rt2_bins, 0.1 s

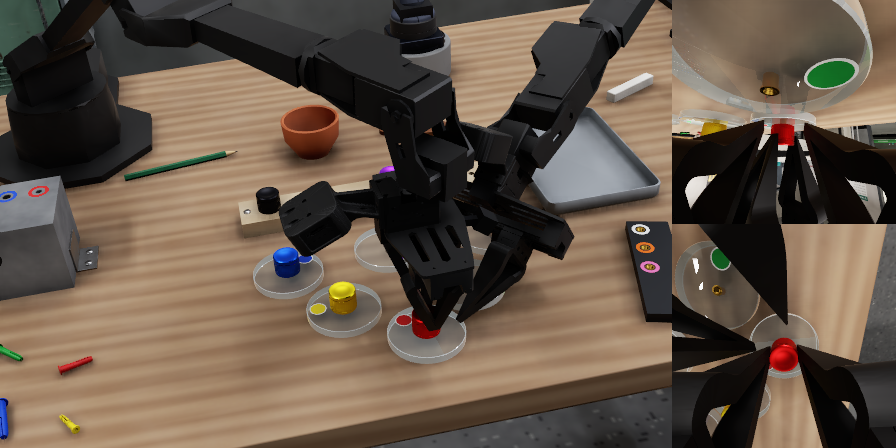R 527 -126 750, 0 0 -100, 100 4 0, 23. L 509 -103 742, 52 -63 -57, 77 63 0, 36. Camera 1090 -263 1258, -81 10 -57, 18 98 -9

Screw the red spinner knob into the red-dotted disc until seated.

0 128 128 128 128 128 107 183 128 128 128 128 128 128 116
